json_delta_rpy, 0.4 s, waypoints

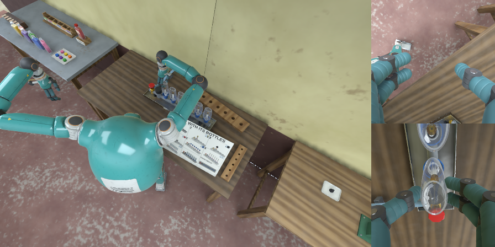R 504 -166 216, -2 0 -100, -83 55 2, 27, tips 0 -22 146, 12 22 146, -12 23 146. L 299 470 315, 0 0 -100, 97 24 0, 56, tips 0 37 145, 12 -36 147, -12 -36 147. Base. Camera -375 -317 1219, 48 -1 -88, 3 -100 3

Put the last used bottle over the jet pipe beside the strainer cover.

{"right": {"position": {"x": -0.2, "y": 0.2, "z": -16.6}, "grip": 0.10, "thumb": {"thumb_x": 0.0, "thumb_y": 4.0, "thumb_z": -1.0}, "index": {"index_x": 0.0, "index_y": -4.0, "index_z": -1.1}, "middle": {"middle_x": 0.0, "middle_y": -4.0, "middle_z": -1.0}}, "left": {"position": {"x": -0.1, "y": 0.2, "z": 0.1}, "grip": 0.45, "thumb": {"thumb_x": 0.0, "thumb_y": 0.2, "thumb_z": 0.0}, "index": {"index_x": 0.0, "index_y": -0.1, "index_z": 0.0}, "middle": {"middle_x": 0.0, "middle_y": -0.1, "middle_z": 0.0}}}
